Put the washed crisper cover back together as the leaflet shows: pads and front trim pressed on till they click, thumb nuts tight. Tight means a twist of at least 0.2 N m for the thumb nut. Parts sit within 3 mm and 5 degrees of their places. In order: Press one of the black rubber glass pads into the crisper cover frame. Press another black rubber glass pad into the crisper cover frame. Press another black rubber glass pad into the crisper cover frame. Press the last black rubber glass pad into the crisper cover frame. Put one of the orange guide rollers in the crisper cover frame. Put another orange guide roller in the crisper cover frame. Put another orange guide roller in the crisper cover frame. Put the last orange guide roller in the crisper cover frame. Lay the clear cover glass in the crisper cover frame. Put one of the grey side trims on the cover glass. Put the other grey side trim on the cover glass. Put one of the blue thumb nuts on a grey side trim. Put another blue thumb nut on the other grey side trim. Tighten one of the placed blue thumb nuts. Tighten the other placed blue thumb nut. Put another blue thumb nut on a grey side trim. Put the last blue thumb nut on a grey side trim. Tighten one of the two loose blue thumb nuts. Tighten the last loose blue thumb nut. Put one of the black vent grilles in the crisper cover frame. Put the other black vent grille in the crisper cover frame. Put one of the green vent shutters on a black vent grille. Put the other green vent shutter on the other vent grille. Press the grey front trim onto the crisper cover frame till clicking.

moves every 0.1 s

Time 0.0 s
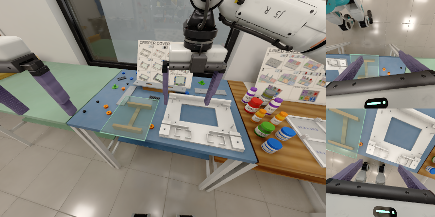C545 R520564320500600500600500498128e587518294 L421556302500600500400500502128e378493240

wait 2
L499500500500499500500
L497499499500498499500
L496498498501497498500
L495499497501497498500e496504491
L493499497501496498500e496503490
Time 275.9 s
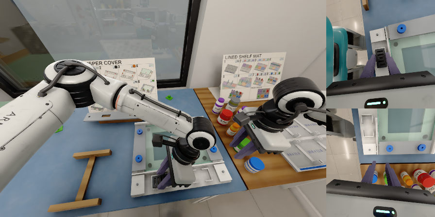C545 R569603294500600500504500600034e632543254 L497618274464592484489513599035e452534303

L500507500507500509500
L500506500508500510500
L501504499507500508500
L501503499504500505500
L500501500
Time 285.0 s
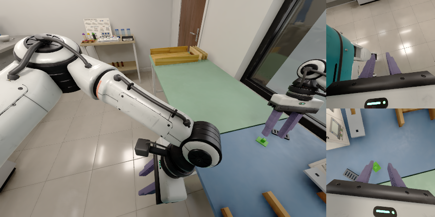C545 R619604313497595469400499507051e629542259 L484603269451587494488500599038e451522301

R537501514494467498500
R537500514495466497500e489492519
R537500514495466497500e490491516
R537499515495466496500
R537501515495466495500
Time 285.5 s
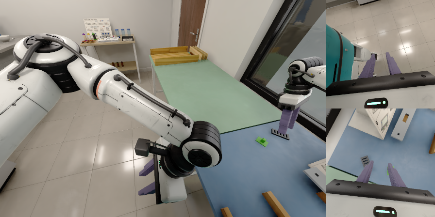C545 R639604320521591464415499447051e623540269 L484604269451587494488500599038e451523302

R535504514496468495500
R531507512497473495500
R521512508498482496500
R510514504499490498500
R503510502
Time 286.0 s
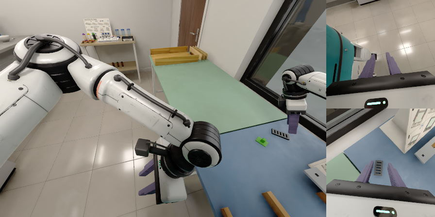C545 R653609325541587471444499417051e623541269 L484604269451587494488500599038e451523302

hold
hold
hold
R500509501
R500519502501499499500
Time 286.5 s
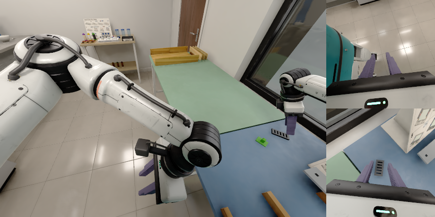C545 R653613325542587472445500417051e623542270 L484604269451587494488500599038e451523302

R500522501
R500520500
R500517500
R500513500
R500506500
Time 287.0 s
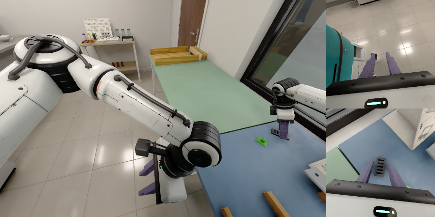C545 R653622325542586473445501416051e621546270 L484604269451587494488500599038e451523301

hold
R499500501500500500460
R500500500500500500460
R500500500500500500460
hold
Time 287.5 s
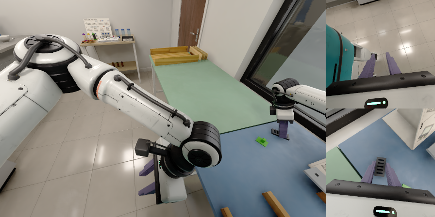C545 R653622325542586473445501416035e621546271 L484604269451587494488500599038e451523302

R500500500500500500465
hold
R500500500
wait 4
R500490500
R499478500
R498465498500499501500
R494459494499498500500
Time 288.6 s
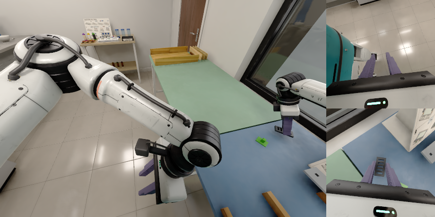C545 R653613325542587474446501416035e623543269 L484604269451587494488500599038e451523301

R483465486499496500500
R473477477499493500500
R468489472499491500500
R465497470499491501500
R463501469499490501500
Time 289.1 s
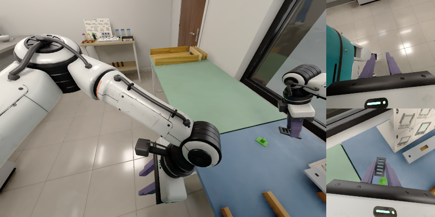C545 R638602313546586480459501409035e631539256 L484604269451587494488500599038e451523302

R463501468499490501500
R463501468499491501500
R463502469499491501500
R464503470499490500500
R467503472499491500500
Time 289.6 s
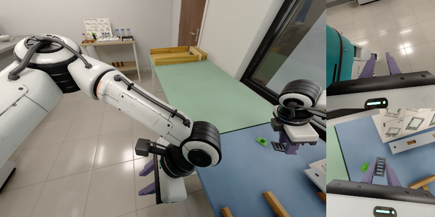C545 R618602296550586490478502403035e634539247 L484604269451587494488500599038e451523302

R475504479499494501500
R484505486499496501500
R492504493
hold
hold
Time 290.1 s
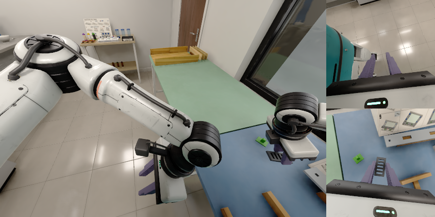C545 R610603290550586493485501401035e634540247 L484604269451587494488500599038e451523302

hold
B499500498
B498500492
B498500484
B497500475
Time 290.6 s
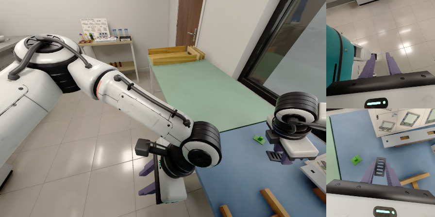C545 R610603290550586493484501401035e635540247 L484604269451587494488500599038e451523302

B495500467
R501500499 B493500459
B492500451
L501500500 B492501445
R500500499 B491501439
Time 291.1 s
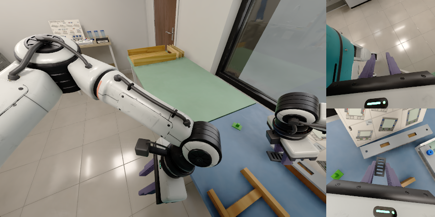C545 R610603290550587493484501401035e634540246 L484604269451587494488500599038e451523302

B490501434
B489501429
B488501425
R500500500 B488500422
B488500421
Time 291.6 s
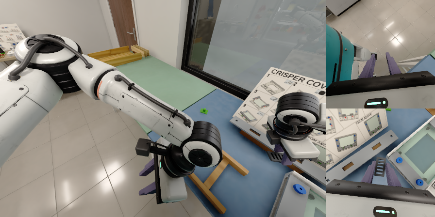C545 R611603289550587493485501401035e635540246 L484604269451587494488500599038e451523301

R501500500499501500500 B488501420
R500500500 B488501419
B488501420
B488501422
B488501425
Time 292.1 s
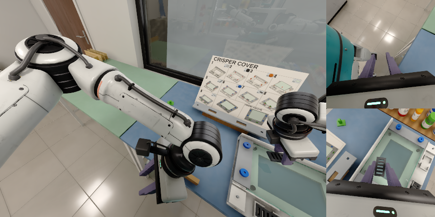C545 R611604289549587492484500401035e634540246 L484604269451587494488500599038e451523301

B489501428
B490501432
B491500438
B491500444
B492500450
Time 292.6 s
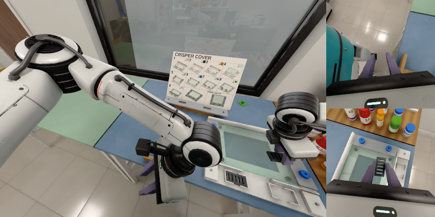C545 R611604289549587492484500401035e634540246 L484604269451587494488500599038e451523301

B493501457
R499500501 B495501465
B496500473
L499500500 B497500481
R500500500500499500500 B498500490
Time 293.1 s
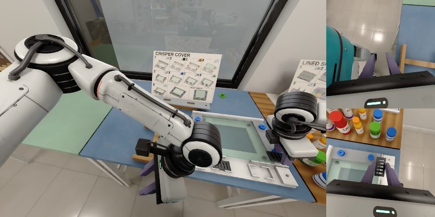C545 R610604289549587492484500401035e634540247 L484604269451587494488500599038e451523302

R499499501
hold
hold
hold
hold
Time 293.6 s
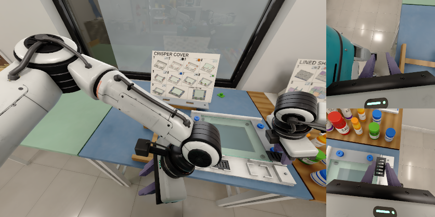C545 R610603290550587492485500401035e634540247 L484604269451587494488500599038e451523302

R493506496
R485512492
R477518488
R473522486
R477519488
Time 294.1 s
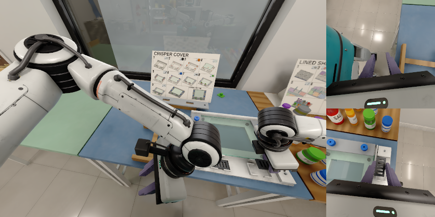C545 R600612284550586493485500401035e632543253 L484604269451587494488500599038e451523302

R485513492
R493506496500501501500
R498502499
hold
hold
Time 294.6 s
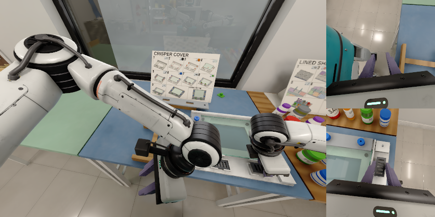C545 R597614283549587492484500401035e631545255 L484604269451587494488500599038e451523302

R499500500497499504500
R499501500494499508500
R500501500493500510500
R499502499493499509500
R499503500496499506500
